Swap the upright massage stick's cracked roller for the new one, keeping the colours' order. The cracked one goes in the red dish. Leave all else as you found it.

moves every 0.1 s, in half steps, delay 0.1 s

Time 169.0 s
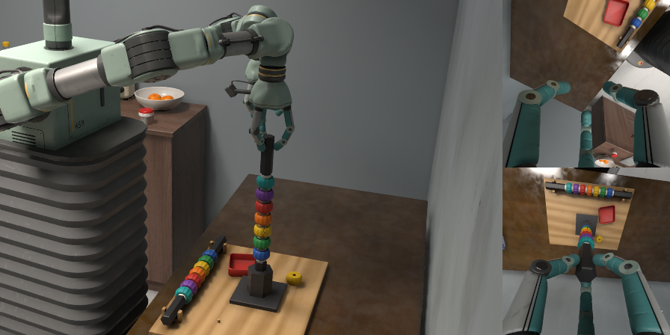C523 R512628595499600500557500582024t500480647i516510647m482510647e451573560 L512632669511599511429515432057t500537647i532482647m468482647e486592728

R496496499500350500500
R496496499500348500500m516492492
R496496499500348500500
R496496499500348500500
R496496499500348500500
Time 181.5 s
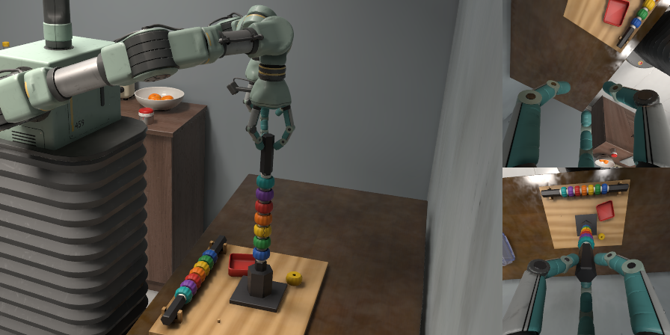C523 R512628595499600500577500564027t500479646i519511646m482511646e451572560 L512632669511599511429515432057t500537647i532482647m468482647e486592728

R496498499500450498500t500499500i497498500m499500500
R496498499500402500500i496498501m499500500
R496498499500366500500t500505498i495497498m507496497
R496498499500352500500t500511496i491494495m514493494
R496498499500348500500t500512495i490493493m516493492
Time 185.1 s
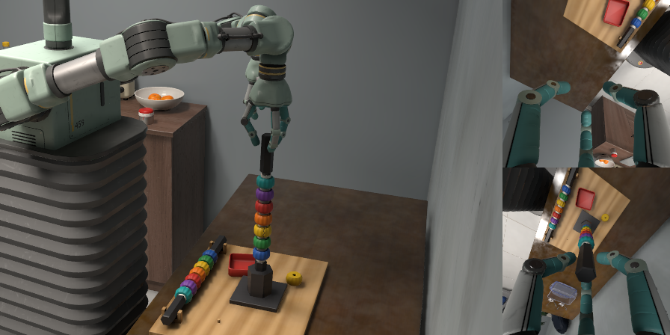C523 R512627595500600500596500473037t500473646i523513646m477514647e449569561 L512632669511599511429515432057t500537647i532482647m468482647e486592728

R495498497500600500500
R496498499500638500500
R496498499500650500500
R496498499500652498500
R494498499500654498500
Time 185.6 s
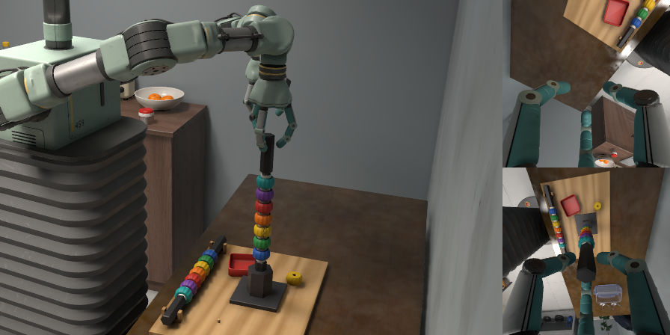C523 R512628595499600500551500414037t500473647i523513646m477514647e450569561 L512632669511599511429515432057t500537647i532482647m468482647e486592728

R494498499500654498500e506512499
R496496499500654500500
R496498499500654500500
R496498499500654500500
R494498499500654500500
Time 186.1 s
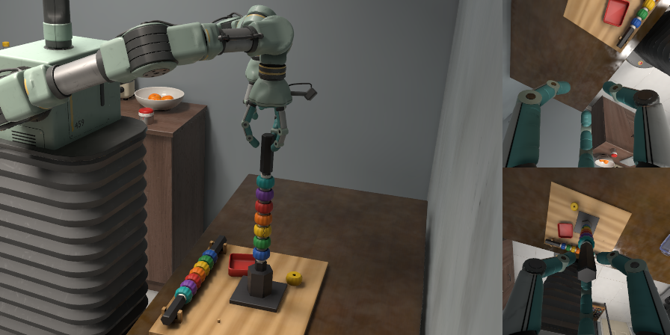C523 R512627595500600500445500417037t500473647i523513646m477514647e450570561 L512632669511599511429515432057t500537647i532482647m468482647e486592728

R494498499500654500500
R495498497500654498500
R496498499500656498500
R496498499500656500500
R496498499500654500500
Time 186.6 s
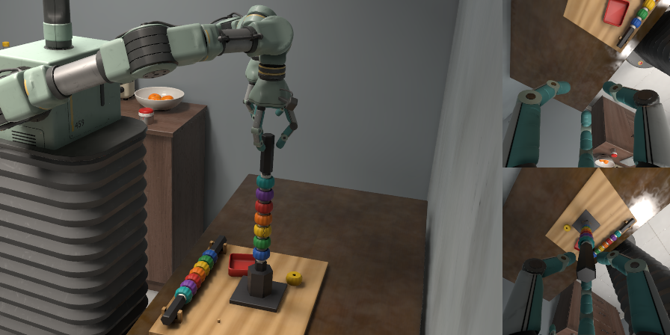C523 R512627595500600500401500513037t500473647i523513646m477514647e450571560 L512632669511599511429515432057t500537647i532482647m468482647e486592728

R496498499500654500500
R496496499500654500500
R496496499500654500500
R496498499500654500500
R496498499500654500500
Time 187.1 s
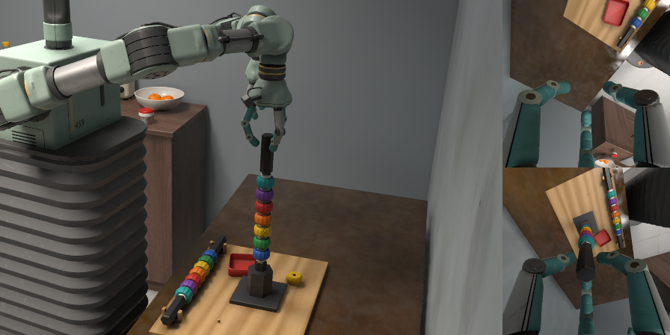C523 R512627595500600500469500595037t500473647i523513646m477514647e450571560 L512632669511599511429515432057t500537647i532482647m468482647e486592728

R494498499500654500500t500504500i497498500m504497500
R494498499500654500500t500505500m505497500
R496498499500648500500t500505500i496498500
R496498499500606500500t500505500i496498500m505497500
R496498499500558500500t500505500i496498500m505497500
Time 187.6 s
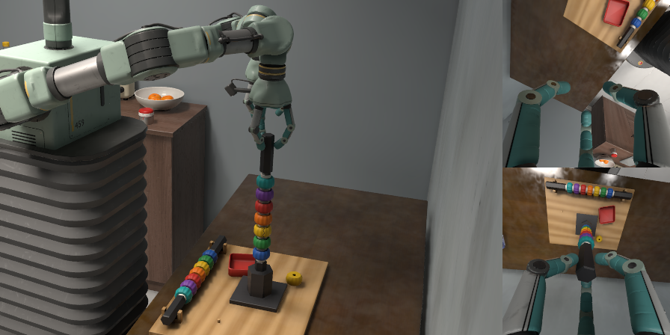C523 R512627595500600500570500571028t500478646i520512646m481511647e450572560 L512632669511599511429515432057t500537647i532482647m468482647e486592728

Rt500505500i496498500m505497500
R496498499500496500500t500499500i496498500m501499499
R496498499500450498500t500503498i496498498m505496497
R496498499500402498500t500509496i490494495m511493494
R496498499500366500500t500514494i486491492m518491491
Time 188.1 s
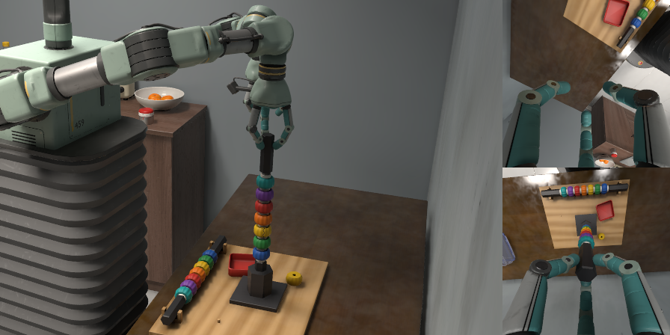C523 R512627595500600500571500571023t500480647i516510646m483509647e450572560 L512632669511599511429515432057t500537647i532482647m468482647e486592728

R496496499500352500500t500514494i486491492m518491490
R494496499500348500500
R494496499500346500500i486491492
R494496499500344500500
R496496499500344500500
